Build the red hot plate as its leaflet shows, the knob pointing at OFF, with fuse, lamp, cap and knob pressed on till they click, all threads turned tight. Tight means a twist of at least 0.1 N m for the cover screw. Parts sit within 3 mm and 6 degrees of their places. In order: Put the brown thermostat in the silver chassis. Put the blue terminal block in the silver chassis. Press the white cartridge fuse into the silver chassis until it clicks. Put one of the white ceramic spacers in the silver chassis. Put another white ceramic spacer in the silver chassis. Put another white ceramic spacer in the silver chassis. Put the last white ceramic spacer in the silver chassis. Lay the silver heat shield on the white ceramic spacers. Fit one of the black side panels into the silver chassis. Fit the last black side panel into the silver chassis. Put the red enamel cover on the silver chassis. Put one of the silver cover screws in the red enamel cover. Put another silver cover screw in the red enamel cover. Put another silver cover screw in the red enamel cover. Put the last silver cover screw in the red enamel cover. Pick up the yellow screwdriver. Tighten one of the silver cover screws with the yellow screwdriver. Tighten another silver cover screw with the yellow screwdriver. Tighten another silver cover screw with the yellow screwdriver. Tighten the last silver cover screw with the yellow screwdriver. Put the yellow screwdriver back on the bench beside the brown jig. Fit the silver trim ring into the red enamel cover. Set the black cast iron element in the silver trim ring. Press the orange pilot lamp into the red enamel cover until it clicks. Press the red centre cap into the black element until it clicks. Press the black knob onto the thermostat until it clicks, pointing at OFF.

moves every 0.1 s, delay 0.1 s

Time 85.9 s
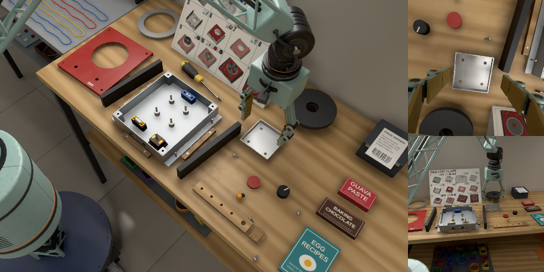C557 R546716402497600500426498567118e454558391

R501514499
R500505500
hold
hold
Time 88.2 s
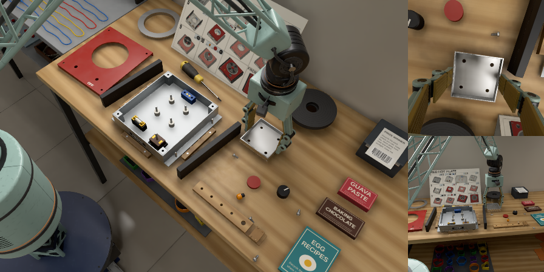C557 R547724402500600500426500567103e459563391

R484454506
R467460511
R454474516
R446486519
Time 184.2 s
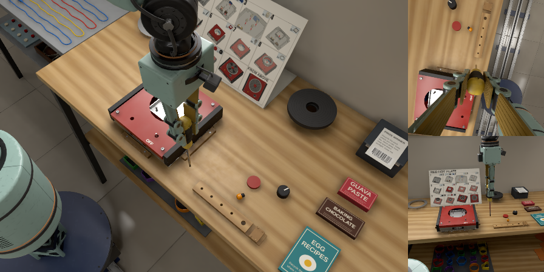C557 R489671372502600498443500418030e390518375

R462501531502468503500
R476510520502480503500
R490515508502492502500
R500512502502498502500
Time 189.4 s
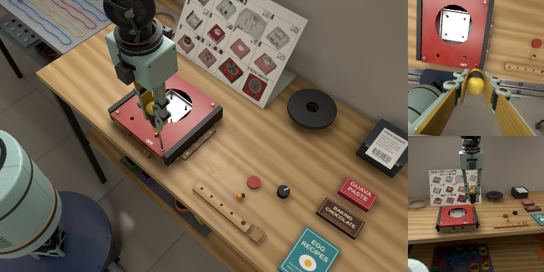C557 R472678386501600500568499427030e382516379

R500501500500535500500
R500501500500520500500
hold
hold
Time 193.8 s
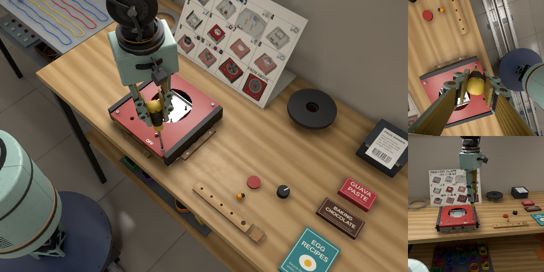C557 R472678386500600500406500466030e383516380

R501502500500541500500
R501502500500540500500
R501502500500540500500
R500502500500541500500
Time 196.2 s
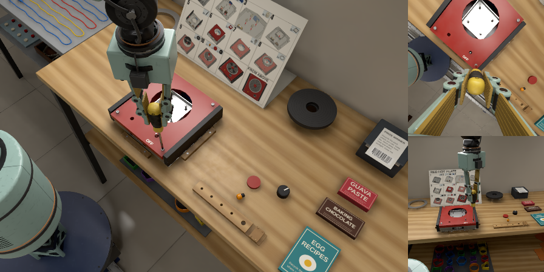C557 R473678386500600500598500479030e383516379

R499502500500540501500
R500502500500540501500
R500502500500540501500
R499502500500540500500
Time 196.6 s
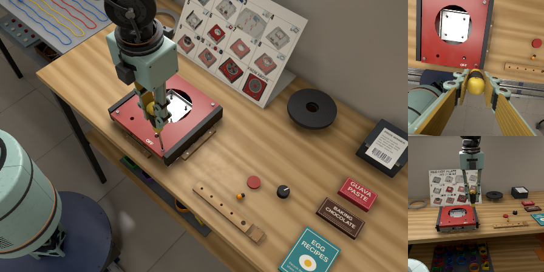C557 R472678386501600500573500432030e383516379

R499502501500536501500
R500502500500521501500
hold
R500502500
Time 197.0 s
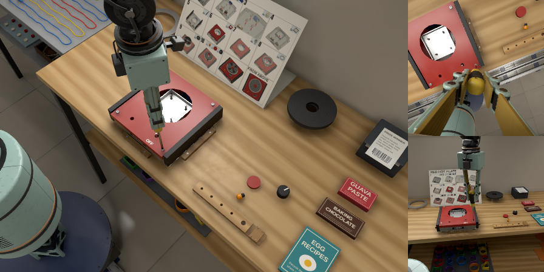C557 R472678386501600500527500404030e382516380

hold
R500501500
R500498500
R500495500500495500500
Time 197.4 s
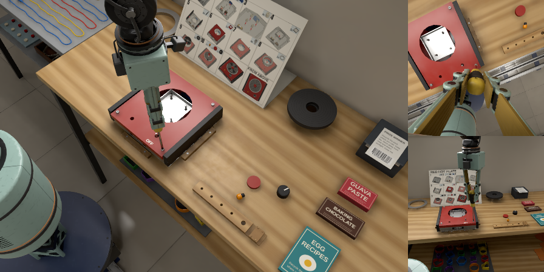C557 R472678386500600500526500404030e383516380

R500496500500480500500
R500498500500467500500
R501500499500462500500
R500500499500461500500
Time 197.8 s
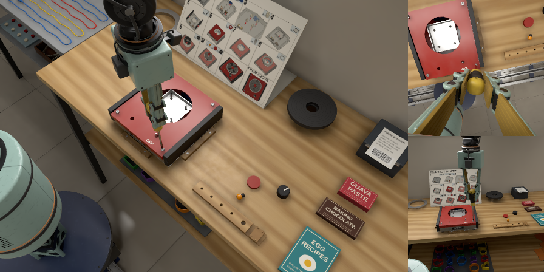C557 R472677386500600500552500415030e382516379

R500500500500461500500
R500500500500461500500
R501500499499460500500
R501500499500461500500
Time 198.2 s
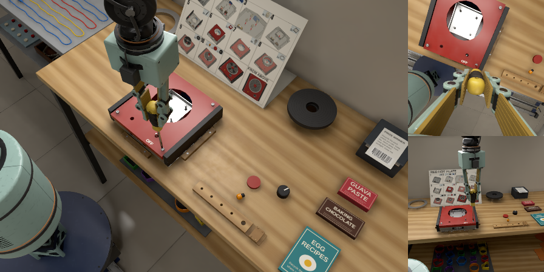C557 R472677386500600500592500460030e382516379

R501499500500461500500
R501499500500461500500
R500500501500461500500
R500500500500461500500
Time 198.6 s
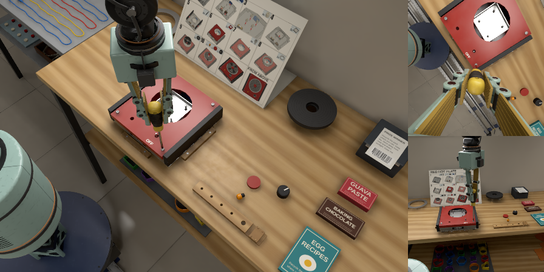C557 R473676386500600500598500519030e382516379

R500500500500461500500
R500500500500461500500
R501500501500461500500
R501500501500461500500
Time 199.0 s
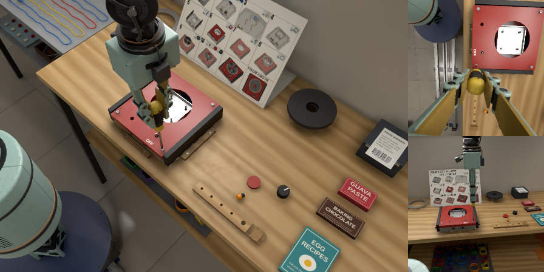C557 R473676386500600500575500566030e382516379

R500500500500461500500
R500500500500460500500
R500499501500460500500
R500500501499461500500
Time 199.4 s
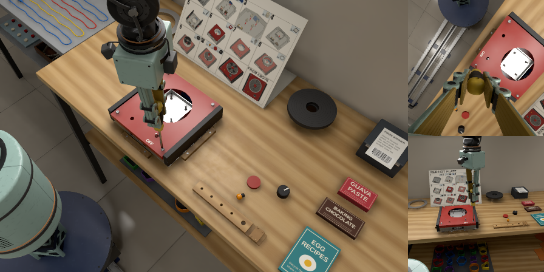C557 R473677386500600501516500599030e383516379

R500500500499461500500
R500500501500461500500
R499500501501460500500
R499500501500460500500
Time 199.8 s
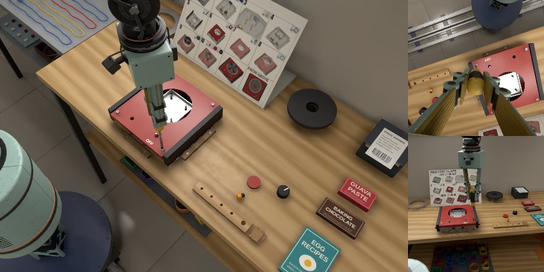C557 R473677386500600500464500593030e383516380

R500499500500461500500
R500499500500461500500
R499500500500461500500
R499500500500461500500
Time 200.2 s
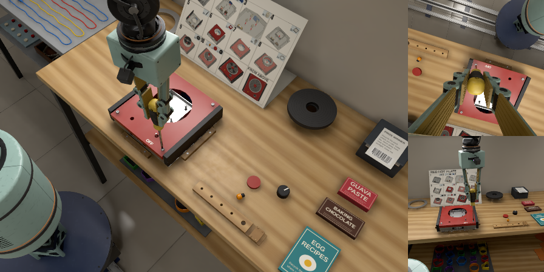C557 R473676386500600500413500549030e383516380

R499500500500461500500
R500500500500461500500
R500500500500461500500
R499501500500467500500
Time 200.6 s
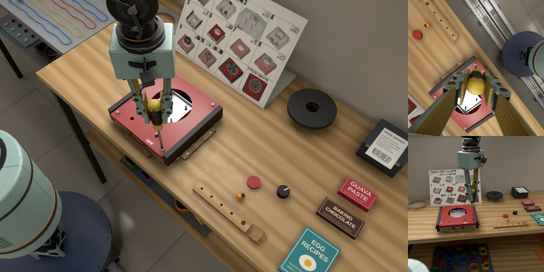C557 R473677386500600500400500491030e382516380

R499504500500483500500
R500505500500501500500
R501503500500521500500
R501502500500535501500
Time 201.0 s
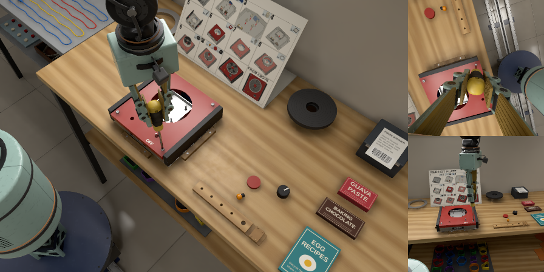C557 R472678386500600500408500462030e383516380

R501502500500540501500
R500502500500540500500
R500502500500540500500
R500502500500540500500
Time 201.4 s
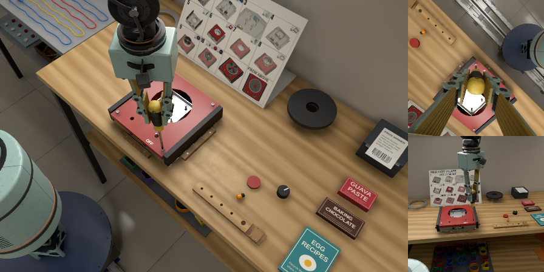C557 R473678386500600500402500519030e383516380

R501502500500540501500
R500502499500541500500
R500502499500541500500
R500502499500540500500
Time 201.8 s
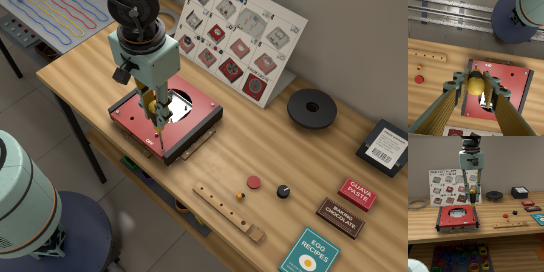C557 R473678386500600500430500572030e383516380

R501502500500540501500
R501502500500540501500
R500502499500540500500
R499502499500540500500
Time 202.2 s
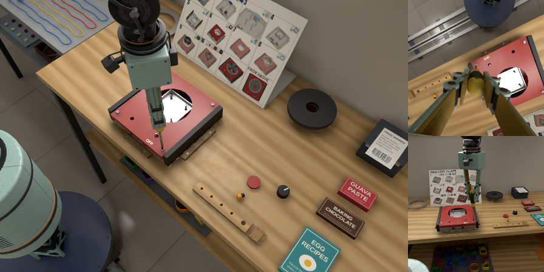C557 R473678386500600500484500599030e384516380

R500502499500541500500
R500502499500541501500
R500502499500540501500
R499502499500540500500
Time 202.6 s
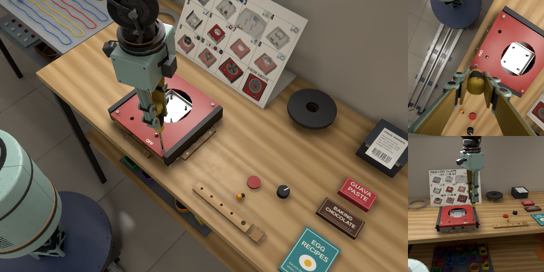C557 R473678386500600500543500590030e384516379

R499502500499540500500
R500502500500540501500
R500502499500540501500
R500502499500540501500
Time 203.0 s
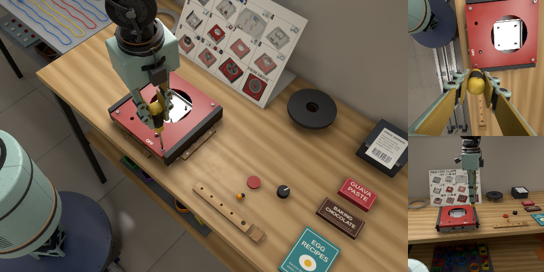C557 R473678386501600500587500549030e383516380

R499502500500541500500
R499502500500540500500
R499502500500540501500
R499502500500540501500
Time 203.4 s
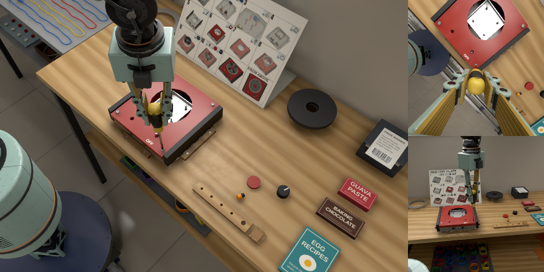C557 R473678386501600500600499491030e383516379

R499502500500540501500
R499502500500540500500
R500502500500541501500
R500502500500541501500
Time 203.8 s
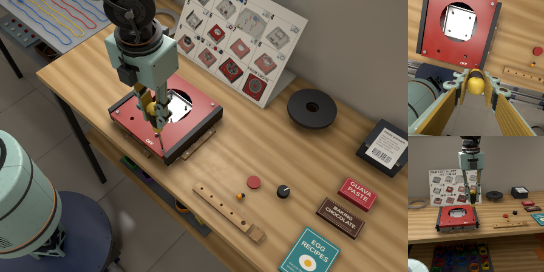C557 R472678386501600500577499436030e382516379

R500502500500540501500
R499502500500533500500
R500502500500517501500
hold
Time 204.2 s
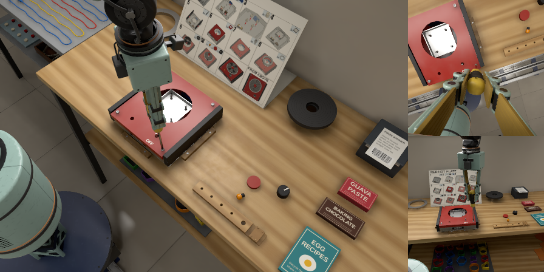C557 R472678386501600500535500406030e383516379

R500502500
hold
R499500500
R500497500
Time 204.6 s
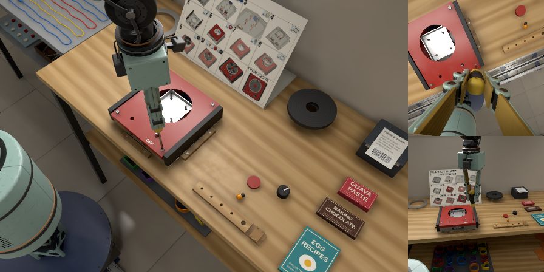C557 R472678386501600500527500404030e383516379

R500495500500493501500
R500496500500477500500
R500499500500465500500
R500500499500461500500
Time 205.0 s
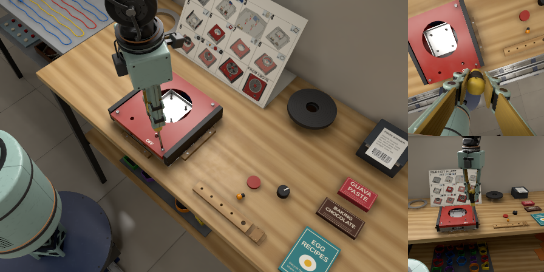C557 R472677386500600500536500407030e382516379

R501500499500460500500
R501500500500461500500
R500500500500461500500
R500500500500461500500
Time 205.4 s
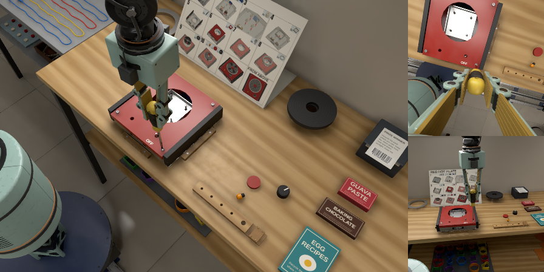C557 R472677386500600500586500449030e382516379

R501500500500461500500
R501500500500461500500
R500500500500461500500
R500499500500460500500
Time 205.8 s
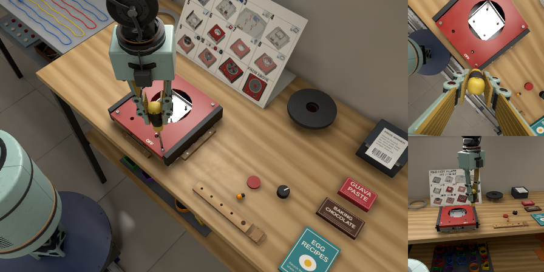C557 R473677386500600500600500499030e383516379

R501499500500461500500
R501500500500461500500
R500500500500460500500
R500500500500461500500
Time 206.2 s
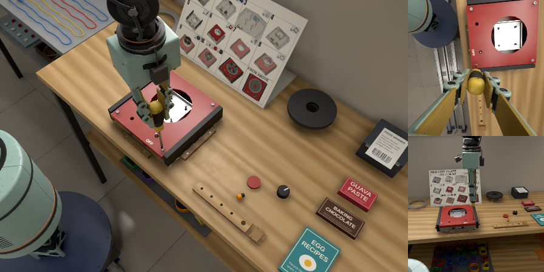C557 R473677386500600500578500563030e383516379

R500500501500461500500
R500500501500461500500
R500500501500461500500
R500500500500460500500
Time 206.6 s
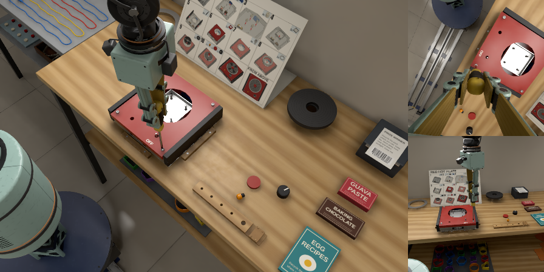C557 R473677386500600500528500596030e383516380

R500500500500460500500
R500499501500461500500
R500499501500461500500
R500500500500461500500
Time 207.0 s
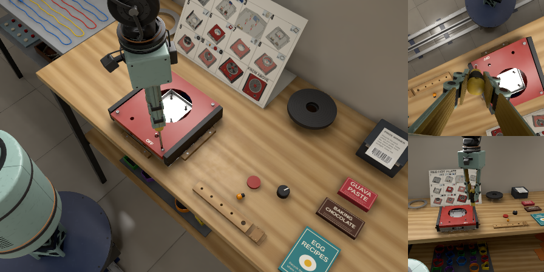C557 R473677386500600500467500595030e383516380

R500500500500461500500
R500500501500461500500
R499500501500461500500
R499500500500461500500
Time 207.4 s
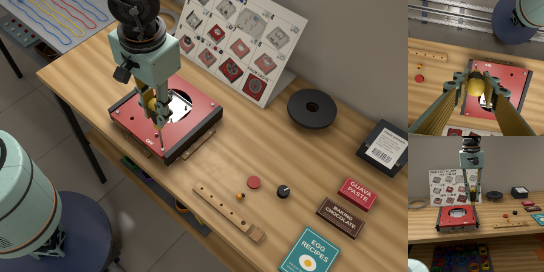C557 R473677386500600500419500559030e383516380

R499499500500461500500
R499499500500460500500
R499500500500461500500
R500500500500461500500
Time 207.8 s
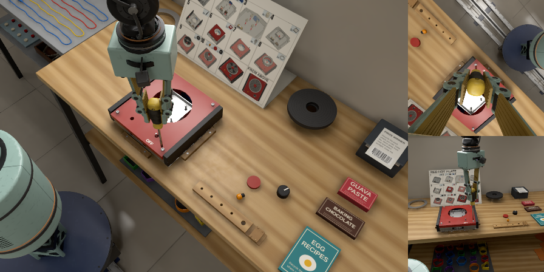C557 R473677386500600500400500502030e383516380

R500502500500470500500
R500505500500486500500
R500505500500506500500
R501502500500525500500
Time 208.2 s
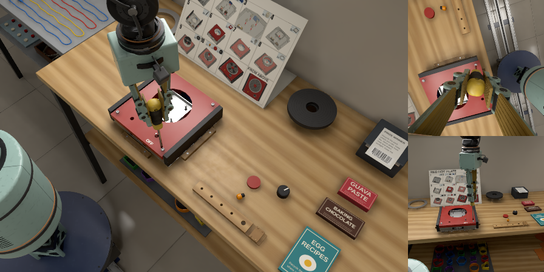C557 R472678386500600500408500461030e383516380

R501500500500535500500
R501501500500538500500
R500500500500539500500
R500500500500539500500
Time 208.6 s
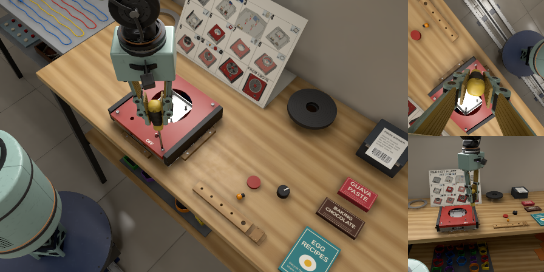C557 R473678386500600500400500507030e384516380

R500500500500539500500
R501500500500538500500
R501500500500539500500
R501500499500539500500
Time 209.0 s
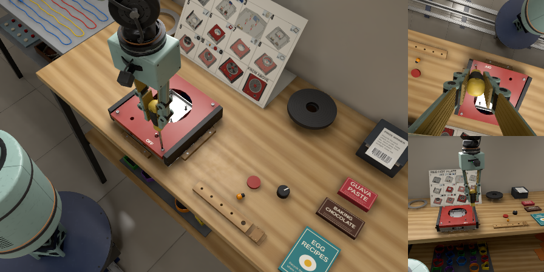C557 R473679386500600500417500556030e384516380

R500500499500539500500
R500499499500539500500
R500500500500539500500
R500500500500539500500
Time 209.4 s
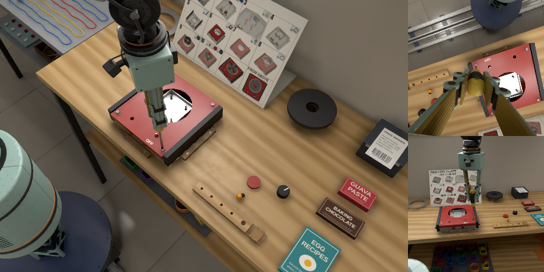C557 R473678386500600500471500596030e384517380

R500500499500539500500
R500499499500540500500
R500500500500539500500
R499500500500539500500
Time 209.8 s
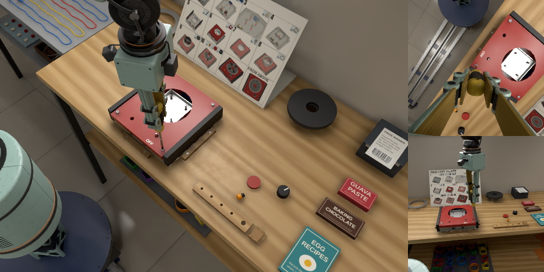C557 R473679386500600500531500595030e384517380

R499500499500540500500
R500499499500540500500
R500500500500539500500
R500500500500539500500
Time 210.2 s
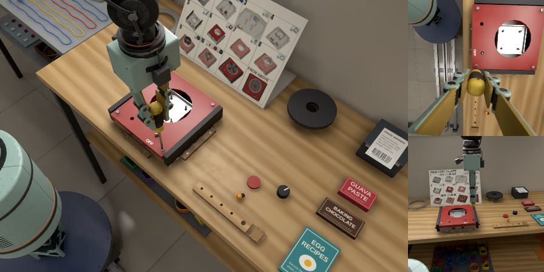C557 R473679386500600500575500566030e384516379

R499500500500539500500
R499500500500539500500
R499500500500539500500
R499500500500539500500
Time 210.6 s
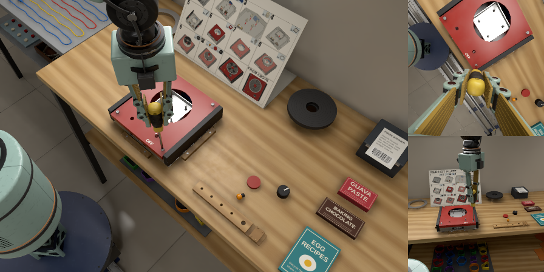C557 R473679386500600500599500511030e384516379

R499500500500539501500
R500499500499539501500
R500500500499539501500
R499500500500539500500
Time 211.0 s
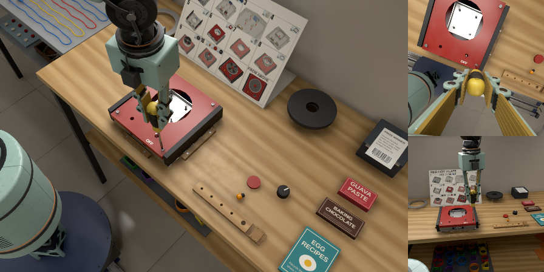C557 R472679386500600500584500446030e384516380

R499500500500539500500
R499500501500539500500
R500500501499529501500
R500500500500513500500
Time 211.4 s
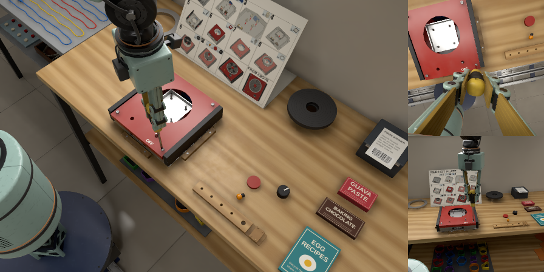C557 R472679386500600500538500408030e383516380

hold
hold
hold
R500497500
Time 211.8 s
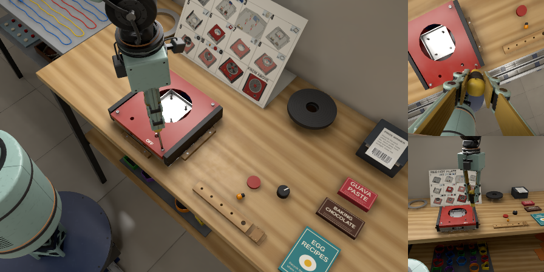C557 R472679386500600500528500404030e383516380

R500495500500498500500
R500496500500484500500
R500499500500468500500
R501500500500462500500
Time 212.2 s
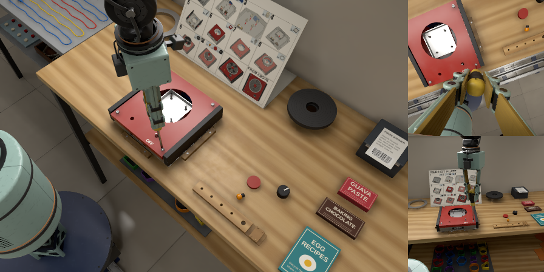C557 R472677386500600500532500405030e382516379

R501500499500461500500
R500500499500462500500
R500500500500462500500
R501500500500461500500
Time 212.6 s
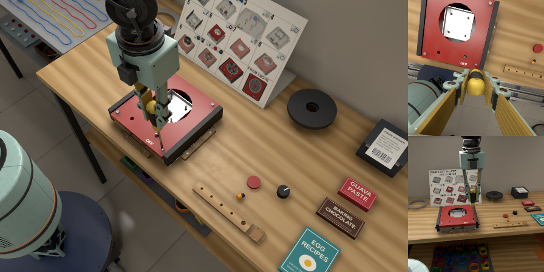C557 R472677386500600500579500439030e383516379

R501500500500461500500
R500500500500461500500
R500499500500461500500
R501499500500461500500
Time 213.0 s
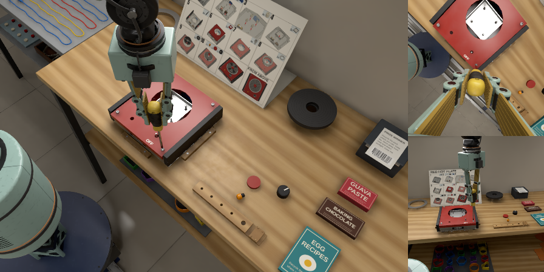C557 R473677386500600500600500502030e383516379

R501500500500461500500
R500500500500461500500
R500500500500461500500
R500500500500461500500
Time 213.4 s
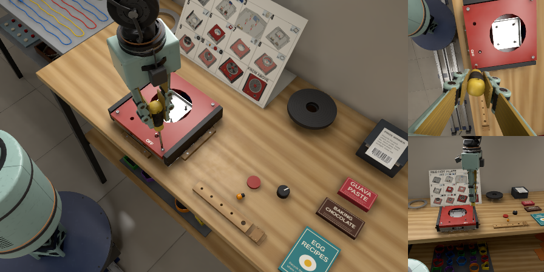C557 R473677386500600500581500558030e383516379

R501500501500461500500
R500500501500461500500
R500500500500461500500
R500500500500461500500
